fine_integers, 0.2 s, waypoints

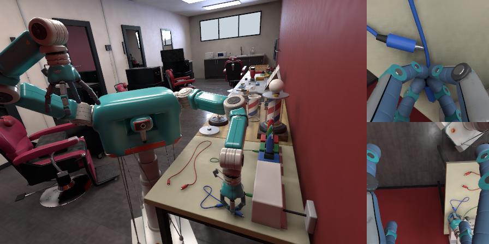R 365 -205 439, 0 0 -100, 0 100 0, 126, tips 0 -73 123, 72 0 123, 0 72 123, -72 0 123. L 569 251 11, 3 1 -100, -84 54 -2, 8, tips 0 8 121, 7 0 121, 0 -13 122, -8 0 120. Base. Camera 1017 -28 574, -90 25 -37, 30 95 -9
36501,-20511,43855,20,-31378,22,12610,0,-7255,12322,7236,0,12328,0,7236,12328,-7237,0,12328,56938,25110,1084,-15000,27293,-69,755,0,842,12136,698,0,12073,0,-1252,12187,-756,0,12012,0,0,0

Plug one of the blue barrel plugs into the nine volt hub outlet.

36475,-20497,43857,4,-31406,-2,12610,0,-7253,12323,7235,0,12329,0,7235,12329,-7235,0,12329,56702,25200,2635,-14801,27327,-79,0,0,142,11832,-203,0,11568,0,46,11590,40,0,11612,16,3,-1
